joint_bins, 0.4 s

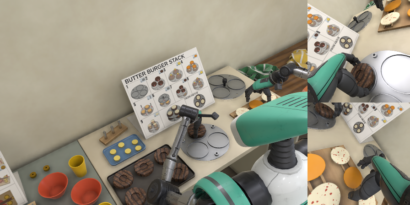R joints 100 82 -93 98 103 -52 -23, 529 -373 46, 0 -1 -100, 82 57 -1, 80, tips 15 -1 124, 24 94 126, 6 94 125, -10 40 66, -22 39 60. L joints 59 16 -47 98 41 -82 14, 547 -32 30, 0 -1 -100, -76 64 0, 75, tips 15 -2 124, 24 -92 125, 6 -93 125, -10 -42 56, -22 -41 51. Torso joints 206. Base. Camera -290 501 1038, 71 -29 -64, -46 -88 -11

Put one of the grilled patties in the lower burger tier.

128 128 128 128 128 128 128 213 128 128 128 128 128 128 128 128 128 128 128 128 128 128 128 127 128 128 127 128 129 127 159 128 128 128 128 128 128 128 128 128 128 128 128 128 128 128 128 128 128 128
